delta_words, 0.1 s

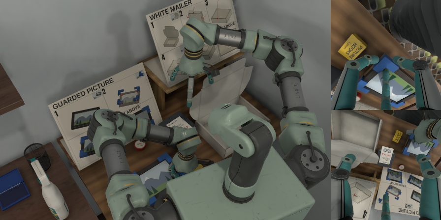R 89 860 878, 0 100 0, -92 0 -40, 142, tips 0 -82 147, 71 41 147, -71 41 147. L 69 1142 676, 0 100 0, 32 0 -95, 38, tips 0 27 146, 23 -13 146, -24 -13 146. Base. Camera 2056, 0 75 67, 100 0 0

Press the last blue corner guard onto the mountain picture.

L up 3 open 1t500500500i500499501m500500500 B500500500
